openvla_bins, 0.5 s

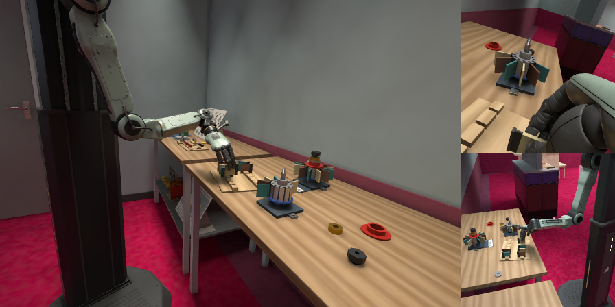R -2 54 975, 31 93 21, 29 11 -95, 0, tips 19 45 148, 30 65 150, 8 65 149, -13 49 71. Base. Camera 372, 6 -97 -24

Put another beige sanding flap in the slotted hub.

169 118 48 131 102 124 0 128 128 128 128 128 128 128 128 128 128 129 126 128 128 128
